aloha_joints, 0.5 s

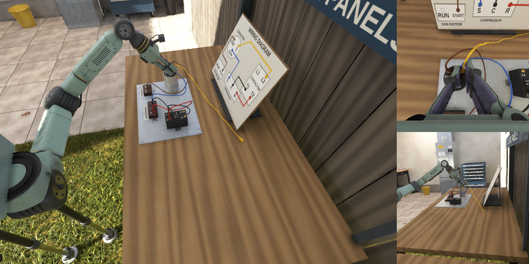R joints -83 87 57 80 88 86 16, 747 394 982, 60 -13 -79, -21 -98 0, 9. Torso joints 570. Base. Camera 541 -372 1522, 25 57 -79, 91 -41 -1
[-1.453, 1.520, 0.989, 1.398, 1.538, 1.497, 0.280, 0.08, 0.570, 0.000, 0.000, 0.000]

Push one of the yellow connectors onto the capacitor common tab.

[-1.450, 1.518, 0.992, 1.397, 1.540, 1.495, 0.279, 0.16, 0.570, 0.000, 0.000, 0.000]
